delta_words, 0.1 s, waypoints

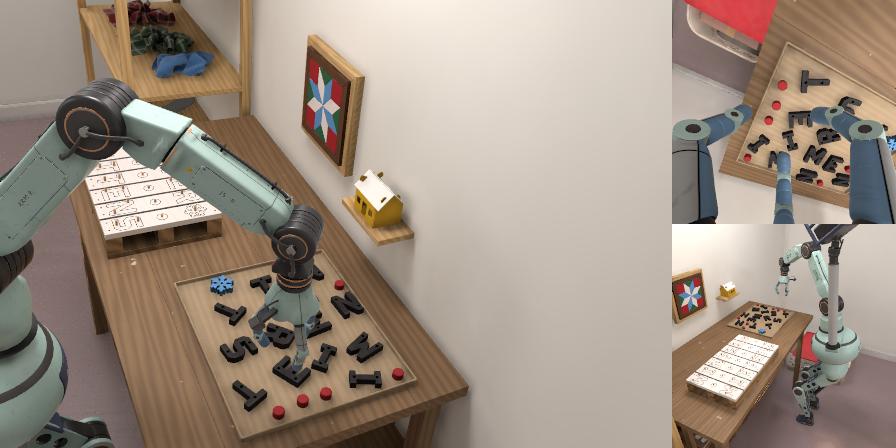R -2 890 856, -1 100 0, -37 -1 93, 73, tips 0 -48 146, 37 21 147, -37 21 147. Base. Camera 1077, 6 58 81, 100 -9 0

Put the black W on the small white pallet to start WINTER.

R right 40 down 30 away 40 ccw 1 tipright 1 close 12t500504500i493496499m507496499 B499500500
